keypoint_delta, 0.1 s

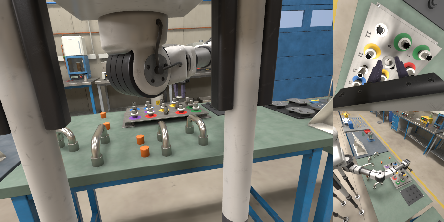R 63 212 1008, 0 100 0, 78 0 -63, 35. Base. Camera 313, -2 29 96, 100 6 0

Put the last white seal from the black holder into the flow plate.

R443500502508500494491500507
